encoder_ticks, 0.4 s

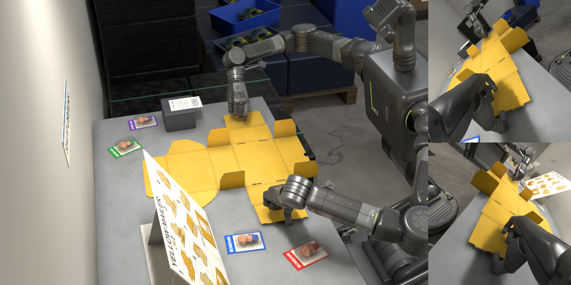R joints 82 70 -73 89 123 -73 -72, 480 -326 6, 1 8 -100, 9 99 8, 31, tips 16 15 107, 16 79 107, 6 44 74, -10 40 66, -21 39 60. L joints 73 57 -61 99 108 -70 -52, 485 203 6, 1 -8 -100, -8 99 -8, 32, tips 16 -14 107, 16 -79 108, 6 -44 74, -10 -40 66, -21 -39 60. Torso joints 169. Base. Camera 842 1309 1085, -12 -81 -58, -98 18 -5
2977,2842,1216,3065,3443,1212,1226,31,16,15,107,16,79,107,6,44,74,-10,40,66,-21,39,60,2877,2701,1358,3175,3279,1251,1456,32,16,-14,107,16,-79,108,6,-44,74,-10,-40,66,-21,-39,60,169,0,0,2048

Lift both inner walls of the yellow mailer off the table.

3010,2837,1236,3085,3444,1186,1278,30,16,16,106,16,79,107,6,44,74,-10,40,66,-21,39,60,2926,2690,1357,3190,3289,1231,1505,30,16,-15,107,16,-79,108,6,-44,75,-10,-40,67,-21,-39,59,169,0,0,2048
